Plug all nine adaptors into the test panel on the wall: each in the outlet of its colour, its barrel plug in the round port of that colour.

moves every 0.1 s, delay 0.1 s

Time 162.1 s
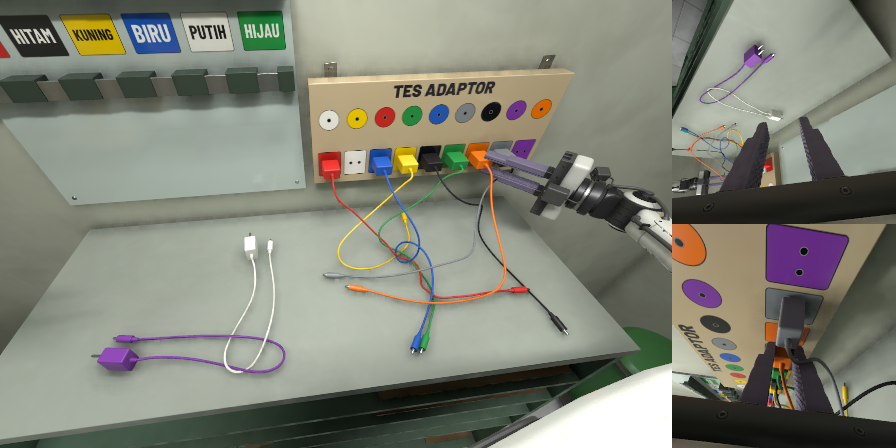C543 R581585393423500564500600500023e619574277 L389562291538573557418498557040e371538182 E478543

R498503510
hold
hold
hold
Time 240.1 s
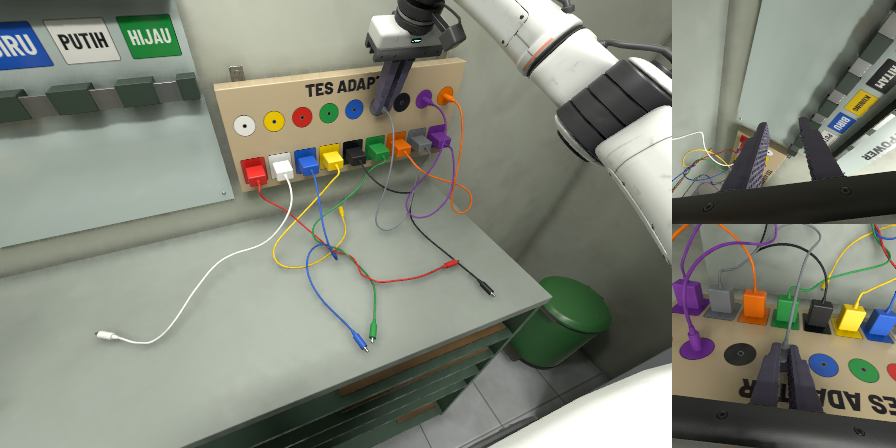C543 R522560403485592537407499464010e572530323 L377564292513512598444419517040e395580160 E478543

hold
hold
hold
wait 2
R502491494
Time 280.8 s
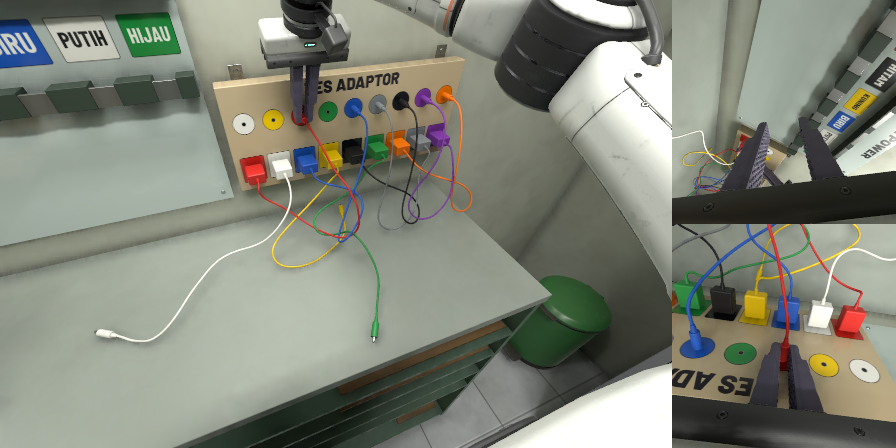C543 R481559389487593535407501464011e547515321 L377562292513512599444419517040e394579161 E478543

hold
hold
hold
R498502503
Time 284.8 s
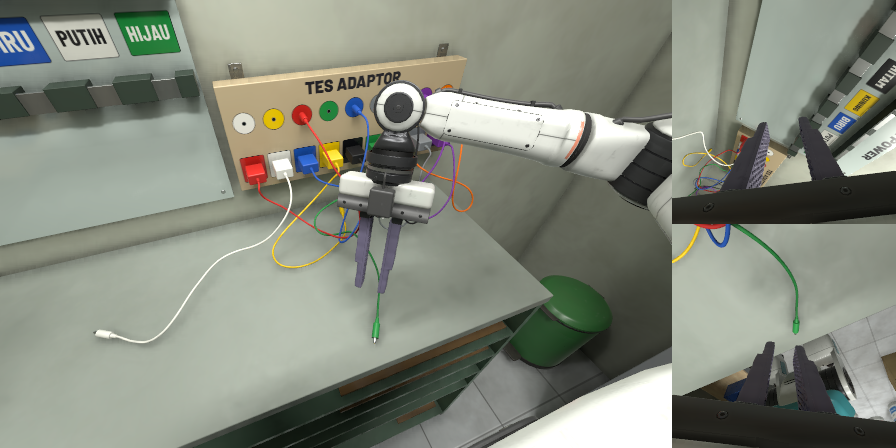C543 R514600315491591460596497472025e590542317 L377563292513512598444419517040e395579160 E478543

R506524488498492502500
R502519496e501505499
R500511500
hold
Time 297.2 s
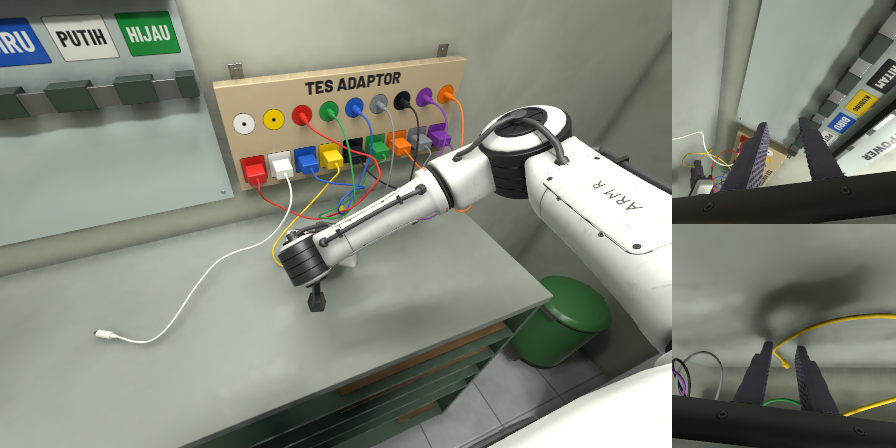C543 R499621366516562577402500521030e553542324 L377563292513512598444419517040e395579160 E478543

hold
hold
hold
hold
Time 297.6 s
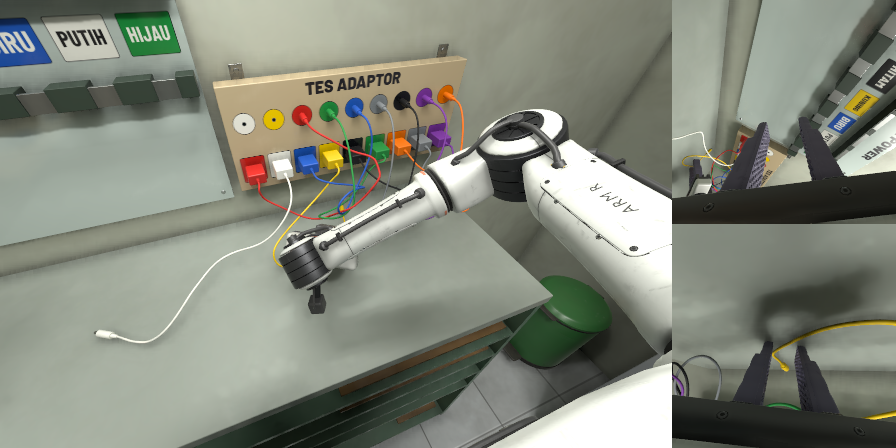C543 R499622366516562577402500521030e553543324 L377563292513512598444419517040e395579160 E478543

R500500500500500500497
hold
hold
R500500500500500500497
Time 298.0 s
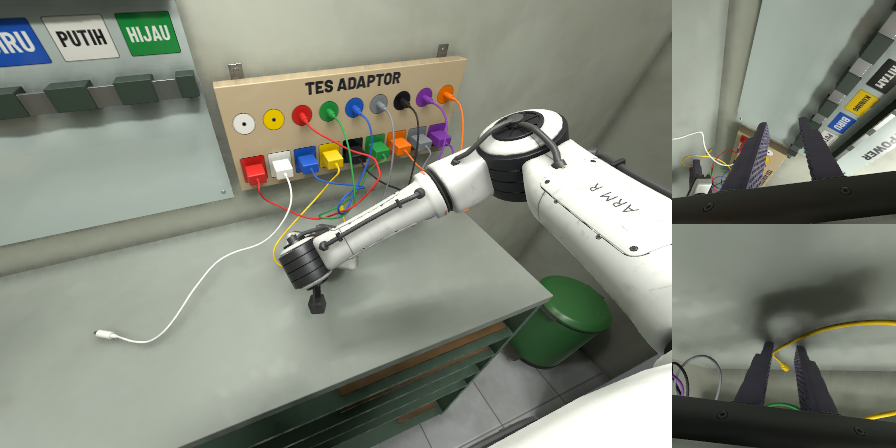C543 R499622366516562577402500521027e553543324 L377563292513512598444419517040e395579160 E478543

hold
R500500500500500500497
hold
R500500500500500500497
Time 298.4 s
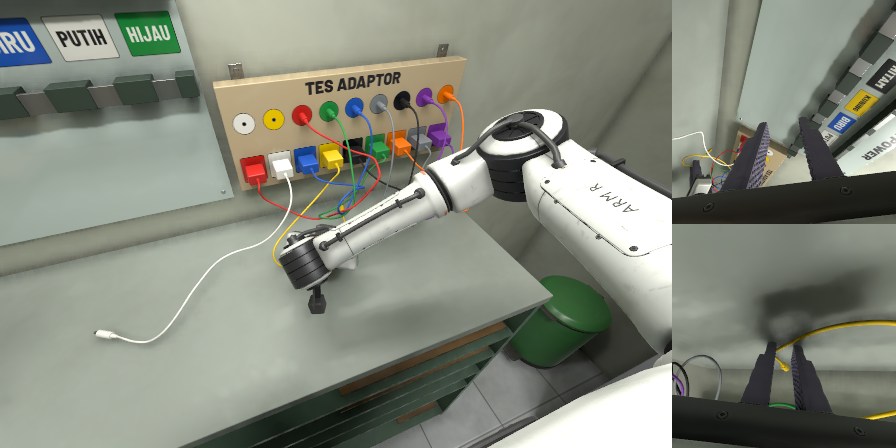C543 R499622366516562577402500521021e553543324 L377563292513512598444419517040e395579160 E478543

hold
R500500500500500500497
hold
R500500500500500500497
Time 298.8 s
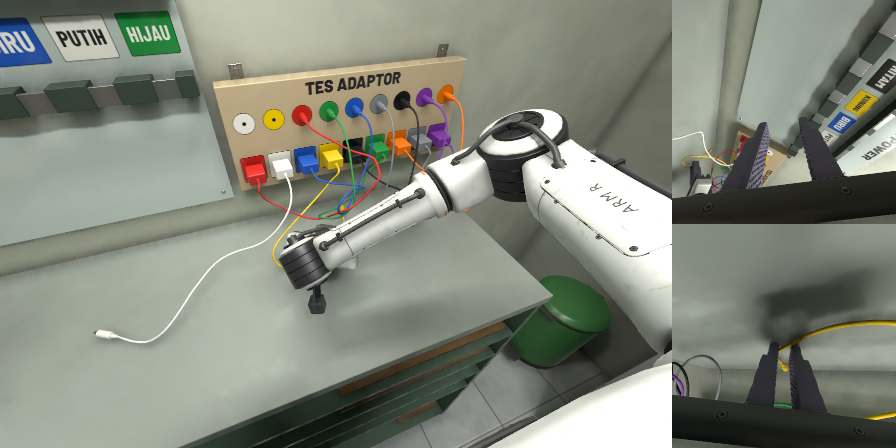C543 R499622366516562577402500521015e553543324 L377563292513512598444419517040e395579160 E478543

hold
R500500500500500500497
hold
R500500500500500500497
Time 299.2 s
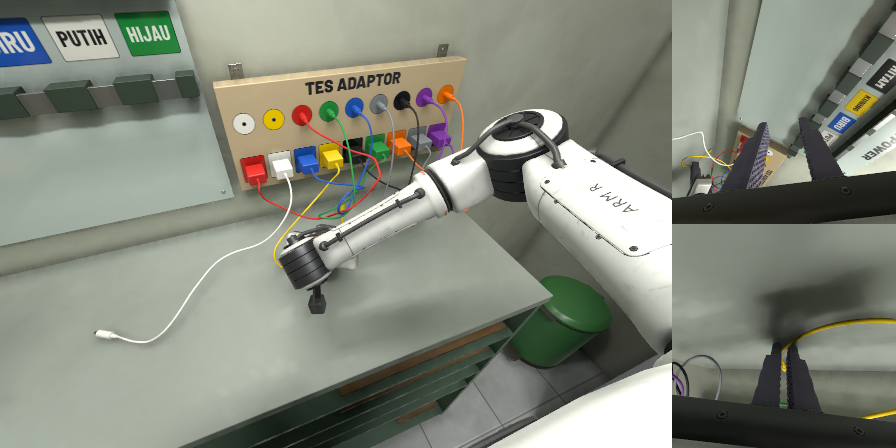C543 R499622366516562577402500521008e553543324 L377563292513512598444419517040e395579160 E478543

hold
hold
hold
hold
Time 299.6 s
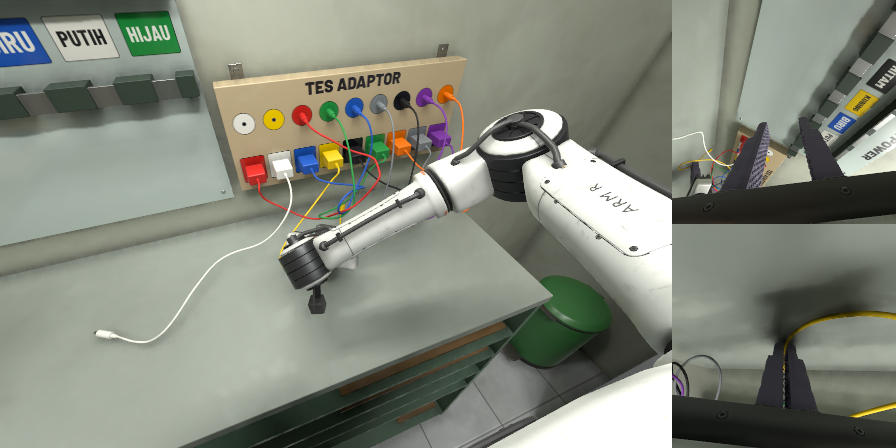C543 R499622366516562577402500521003e553543324 L377563292513512598444419517040e395579160 E478543

R502500494
R505499486e500498500
R508498476e500497500
R509497470
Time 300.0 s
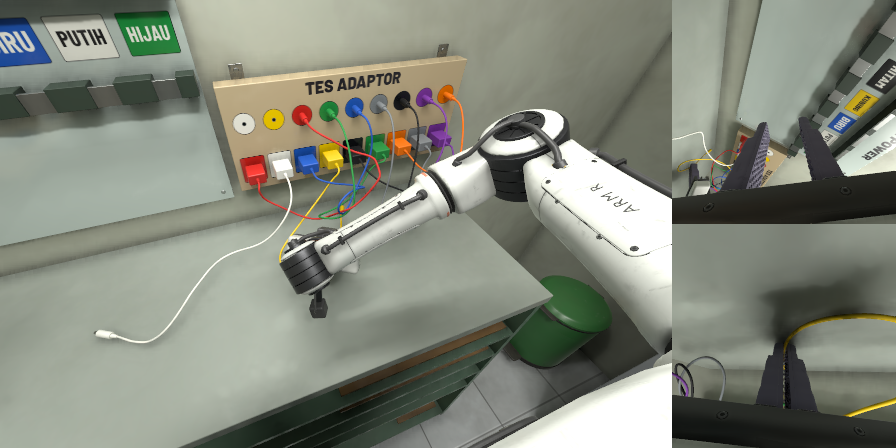C543 R500621363516562577402500520003e553543324 L377563292513512598444419517040e395579160 E478543

R510498466
R511499465
R512500465e497506499
R511500466e494505499
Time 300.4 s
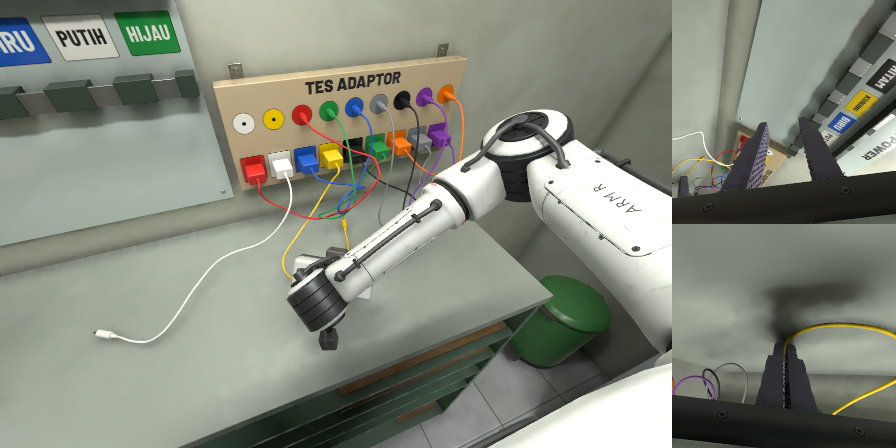C543 R505620349516562577402500520003e555543324 L377563292513512598444419517040e395579160 E478543

R511500465e494508499
R511501465e493512498
R511501466e492513498
R511501468e486509497
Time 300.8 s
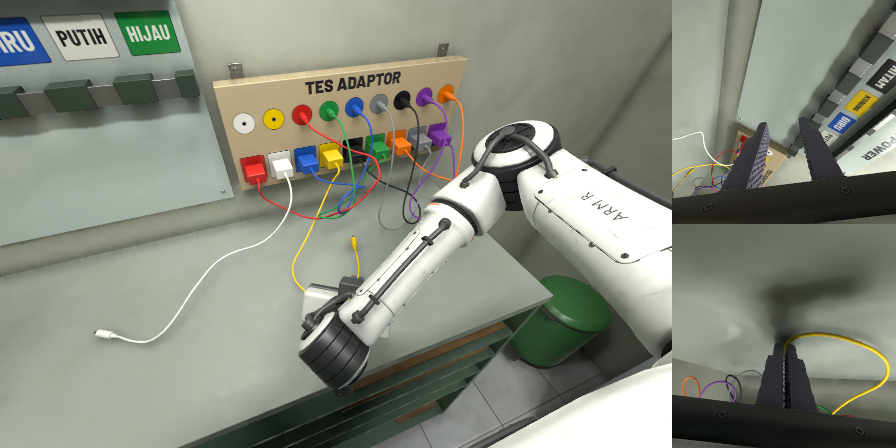C543 R510620333516562577402500520003e552547324 L377563292513512598444419517040e395579160 E478543

R509501471e478498498
R508501475e472490497
R506500482e476489497
R504500488e484494497
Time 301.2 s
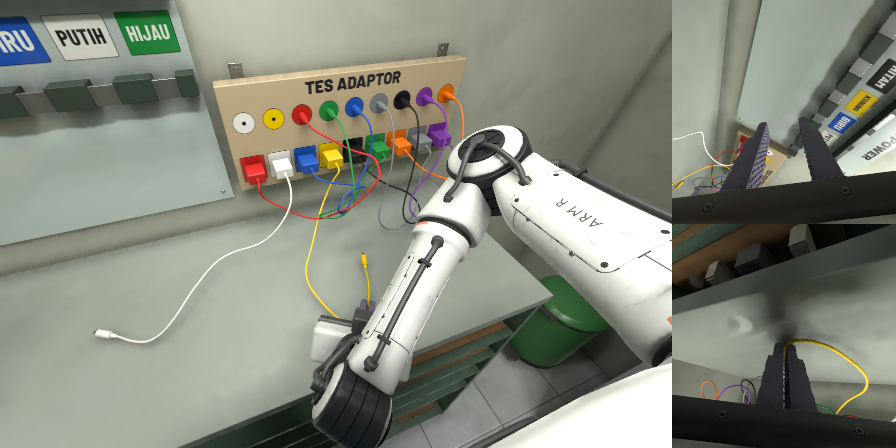C543 R514621320516561577402500520003e544547323 L377563292513512598444419517040e395579160 E478543

Re492497498
R501501499
hold
R500500500
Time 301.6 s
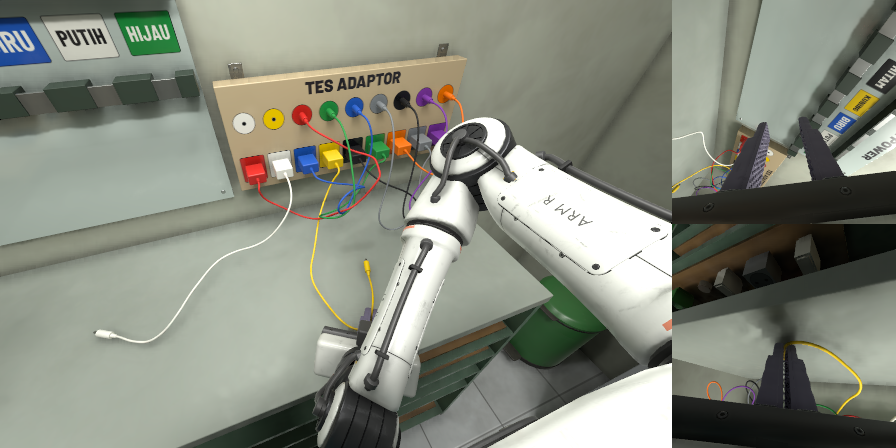C543 R515621317516561577402500520003e540545322 L377563292513512598444419517040e395579160 E478543

hold
R500500500500500500525
hold
hold
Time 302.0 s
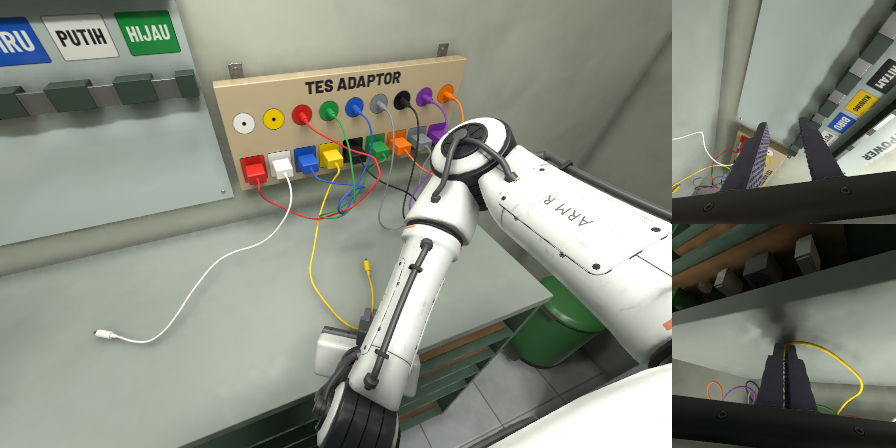C543 R515621317516562577402500520003e540545322 L377563292513512598444419517040e395579160 E478543

hold
hold
hold
hold
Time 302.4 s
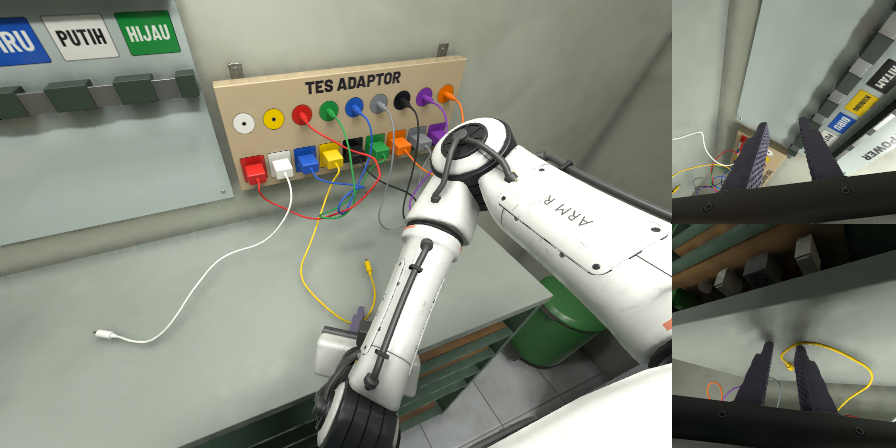C543 R515621317516562577402500520028e540545322 L377563292513512598444419517040e395579160 E478543

hold
R500490500e498492499
R500480502e501479502
R500475516496496500500e524461505
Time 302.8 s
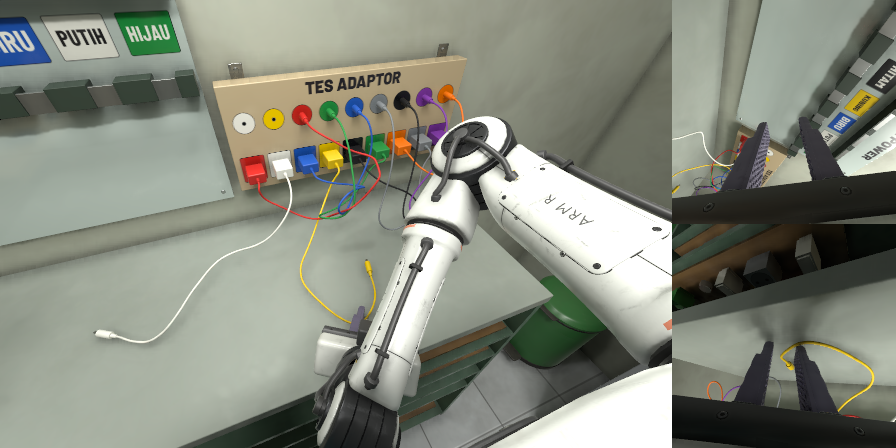C543 R515619317516562577402500521028e540543322 L377563292513512598444419517040e395579160 E478543

R501475531491490500500e554448504
R501484540486485500500
R500494543484482500500
R498499540486483501500e578487483
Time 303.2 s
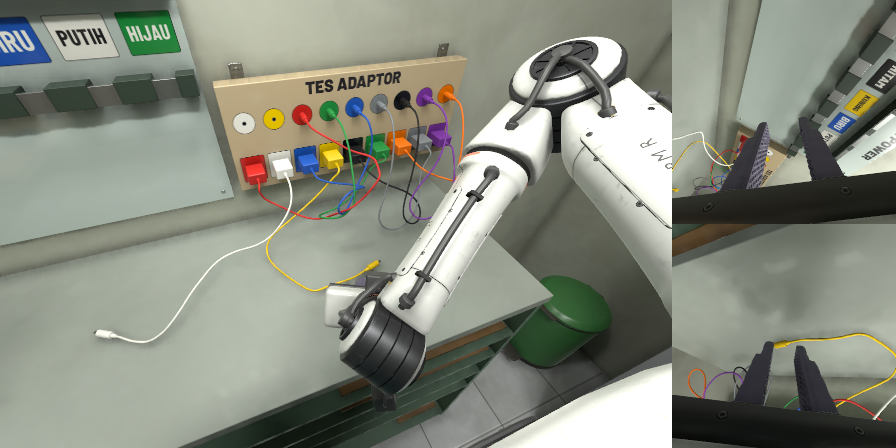C543 R515610329507571570400502507028e561524323 L377563292513512598444419517040e395579160 E478543

R498500534489486501500e561507484
R500500526493490501500e540513488
R501501518496494501500e522507492
R500501509e507503497
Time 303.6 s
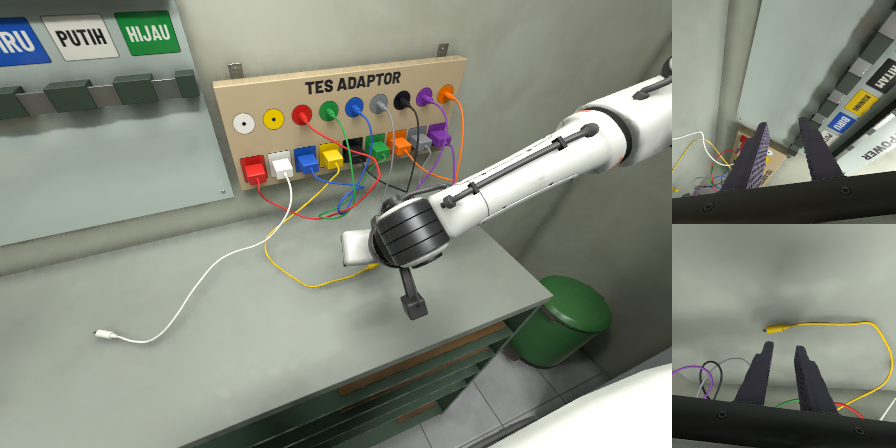C543 R515610344493582557401500486028e587523317 L377563292513512598444419517040e395579160 E478543

hold
hold
hold
hold
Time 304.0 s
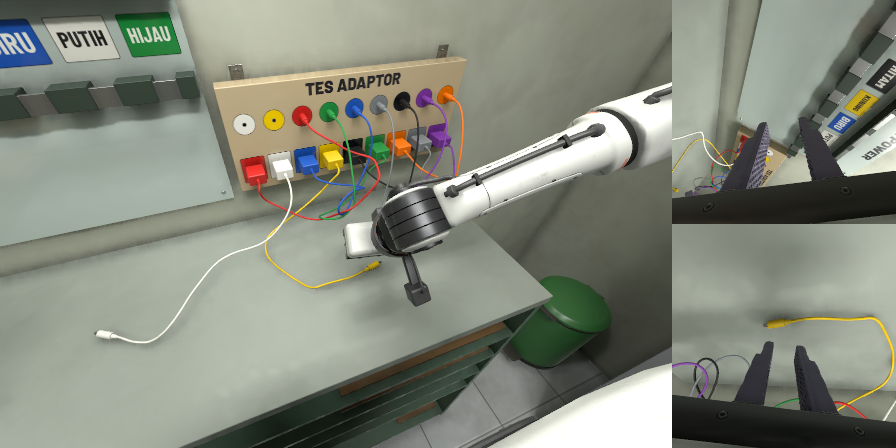C543 R515610346491583556401500484028e590524316 L377563292513512598444419517040e395579160 E478543

hold
R501500501500505500500
R502500502500511500500
R502500502500518501500
R503500502500525501500
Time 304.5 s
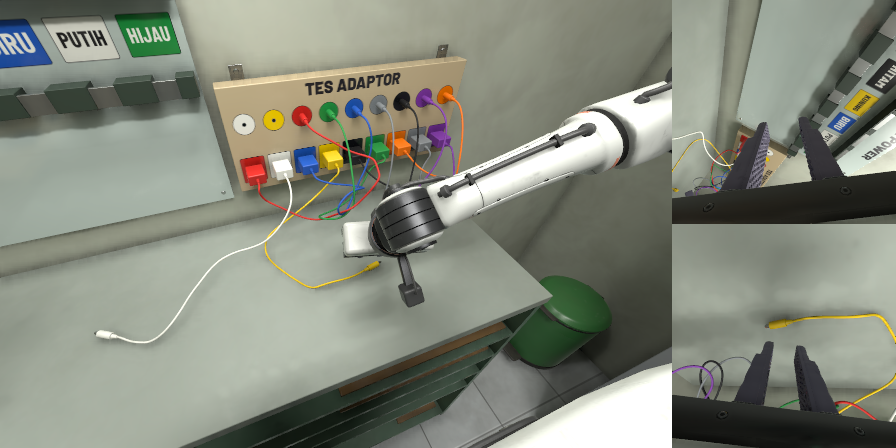C543 R515610347495583556400500492028e587524317 L377563292513512598444419517040e395579160 E478543

R505500502500529501500e468501510
R505500501500531501500e469501509
R504499501501530502500e471503507
R504500500501529502500
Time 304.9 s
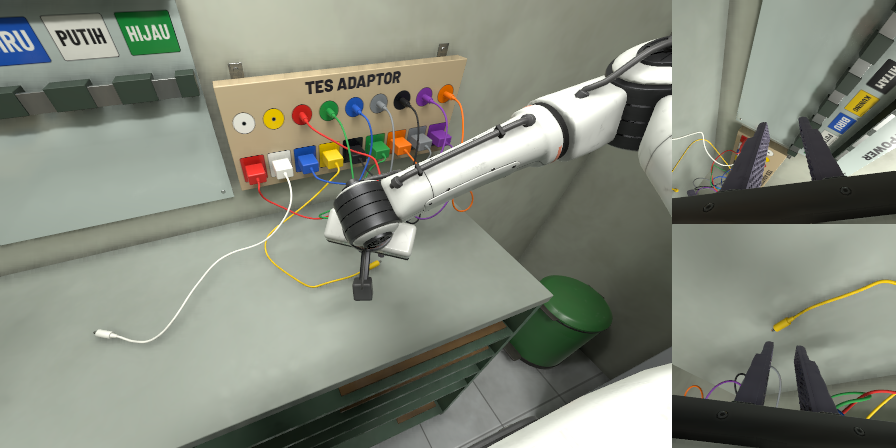C543 R517610348517583553406498534028e574525322 L377563292513512598444419517040e395579160 E478543

R503500500500525501500
R502500500500520501500
R502500500501514501500
R501500500501509500500
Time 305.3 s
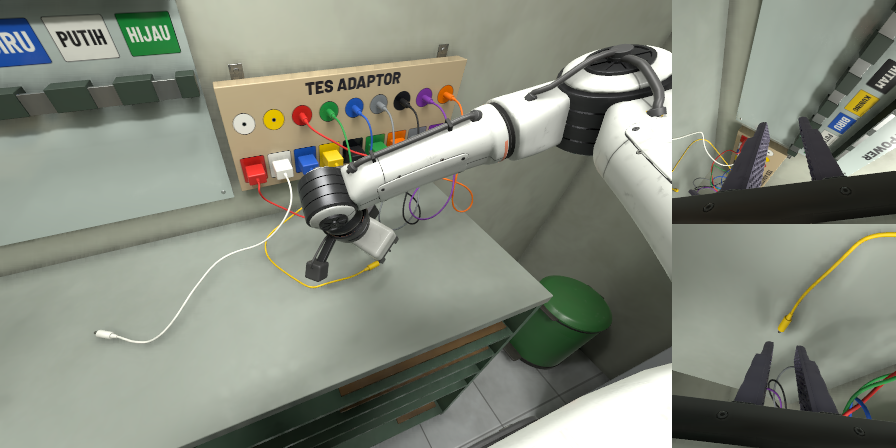C543 R519610347534583544426496567028e566527323 L377563292513512598444419517040e395579160 E478543

R500500500500504500500
hold
hold
R501505501
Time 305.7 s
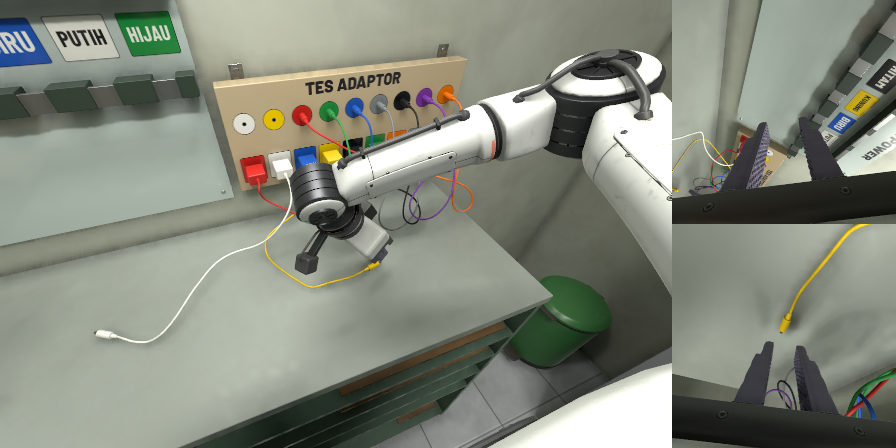C543 R519610347538583541431495573028e564528324 L377563292513512598444419517040e395579160 E478543

R501511501500500500500
R501517500500501500500
R500521500e494507501
R500520500500501500500e493508501
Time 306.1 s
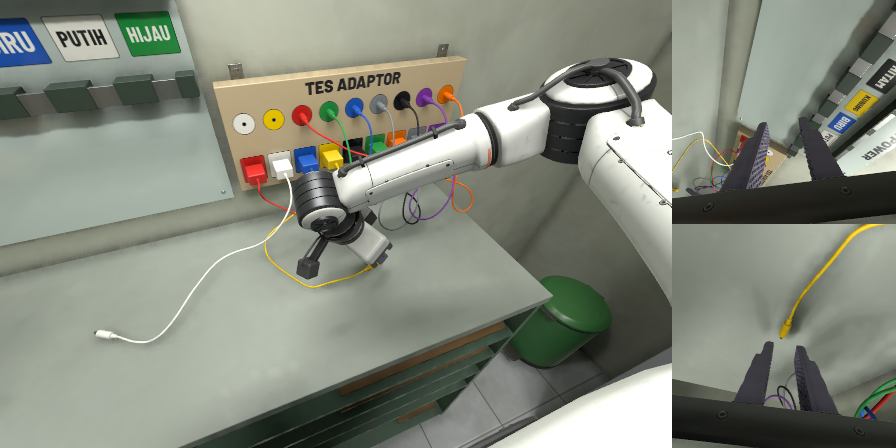C543 R519614348538583541432495573028e563531324 L377563292513512598444419517040e395579160 E478543

R500515501
R500511500
R500507499
R499503500
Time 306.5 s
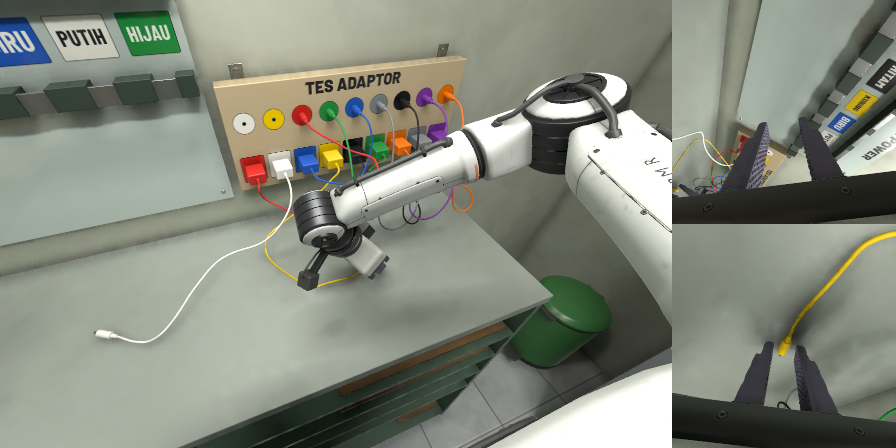C543 R519621348539583540433495574028e561534324 L377563292513512598444419517040e395579160 E478543

hold
hold
R500500500500500500472
hold
hold
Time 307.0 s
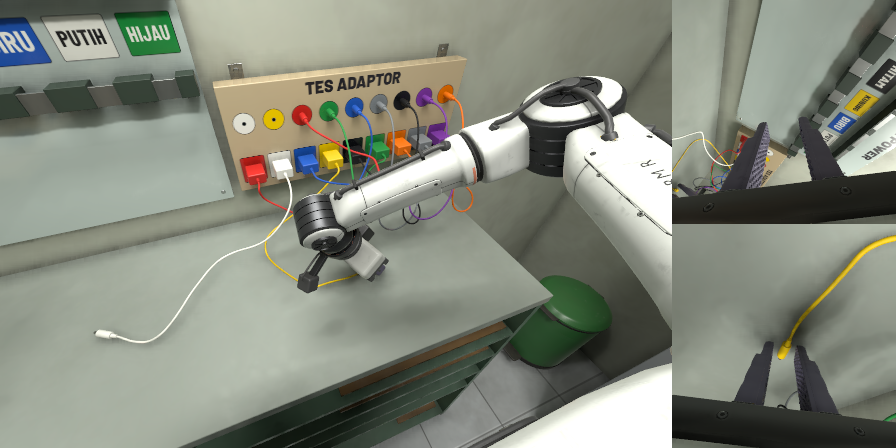C543 R519622348539583541433495574028e561534324 L377563292513512598444419517040e395579160 E478543

hold
hold
hold
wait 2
R500489500
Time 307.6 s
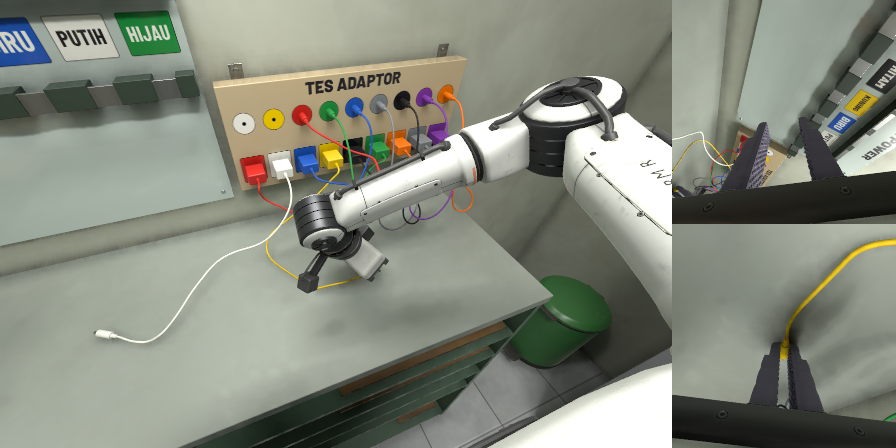C543 R519622348539583541433495574011e561534324 L377563292513512598444419517040e395579160 E478543

R500475500
R497458501500498500500
R492448501498495500500e507471496
R482444503496489500500e503469495
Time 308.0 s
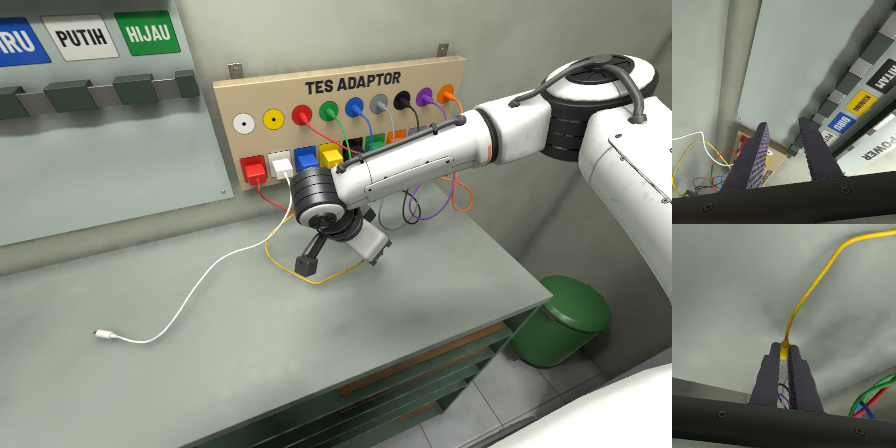C543 R518608348537583541431495572011e563529324 L377563292513512598444419517040e395579160 E478543

R474446505495484500500e499470494
R468450505495480501500
R465452504495477501500
R465453503496475501500
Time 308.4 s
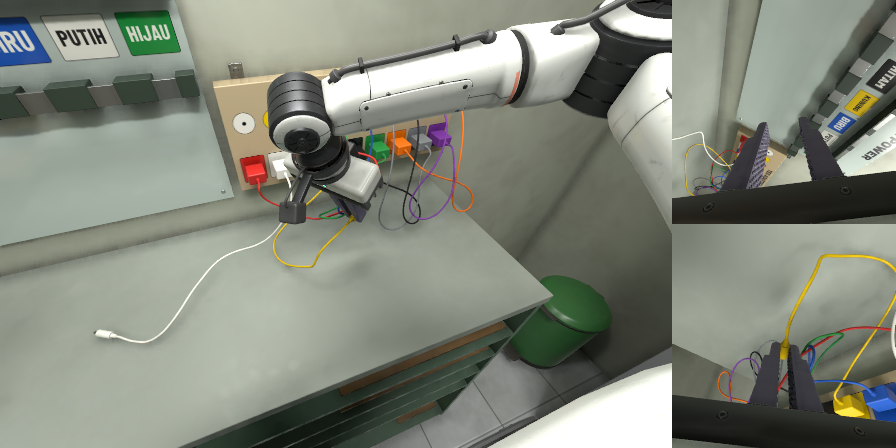C543 R506585350525587543414499552011e564516321 L377563292513512598444419517040e395579160 E478543

R466453503498474501500
R467453503500474501500e498481493
R468453504501475501500e497482493
R467456511502475501500e495486494
